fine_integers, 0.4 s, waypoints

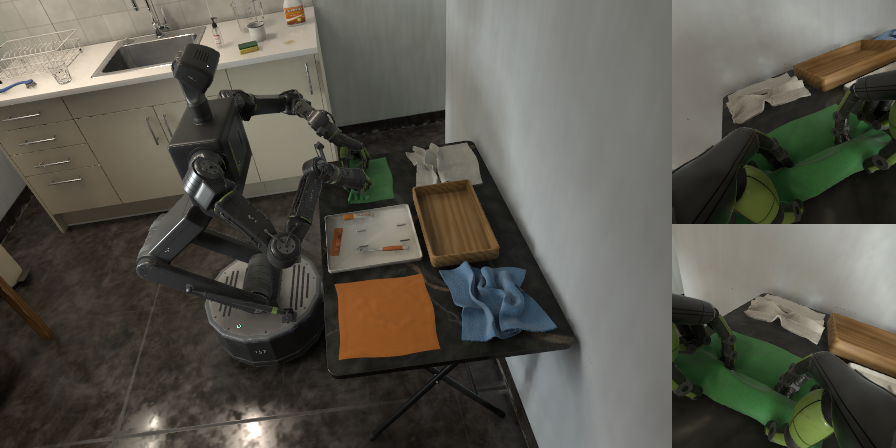R 474 -22 19, 8 38 -92, 99 4 10, 32, tips 15 19 125, 24 66 126, 6 67 126, -10 40 66, -21 39 59. L 474 86 18, 6 -39 -92, -99 5 -9, 40, tips 16 -15 125, 23 -68 125, 6 -72 126, -10 -40 66, -21 -39 60. Base. Camera 547 -1335 1029, -10 74 -66, 99 0 -15
47418,-2211,1863,-19810,-21062,-4960,3237,1535,1878,12491,2396,6576,12594,610,6653,12602,-966,4038,6568,-2101,3926,5944,47424,8644,1801,19686,-20994,4886,3970,1556,-1528,12458,2343,-6797,12533,621,-7199,12620,-968,-4008,6601,-2099,-3886,5971,0,0,0

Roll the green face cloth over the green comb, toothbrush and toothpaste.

47345,-2164,1706,-19799,-21066,-5079,2239,1495,2090,12467,2406,5714,12499,609,5845,12500,-970,4051,6561,-2076,3917,5949,47428,8631,1682,19698,-21056,5019,3362,1448,-1636,12448,2346,-6010,12540,623,-6852,12524,-974,-4006,6576,-2077,-3879,5972,-2,14,0
